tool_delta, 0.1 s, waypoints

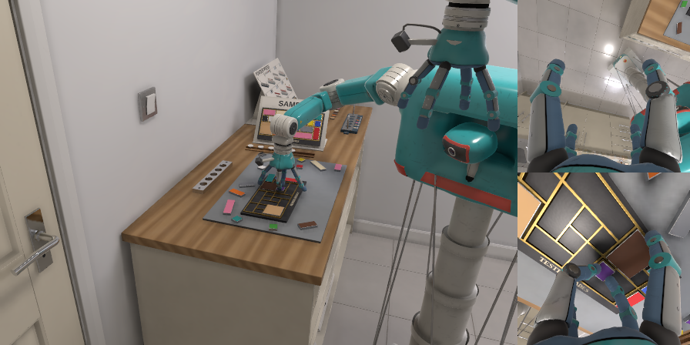R 88 652 1268, 0 100 1, 30 -1 95, 13, tips 0 -14 122, 75 0 122, 0 12 122, -81 0 120. L 298 194 639, 0 100 0, -69 0 73, 126, tips 0 73 123, 73 0 123, 0 -73 123, -73 0 123. Base. Camera 695, 1 43 90, 100 -2 0

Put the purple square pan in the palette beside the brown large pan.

R500500505500500500487t500506497i500500500m500491496r496500497 L500500500 B499500499
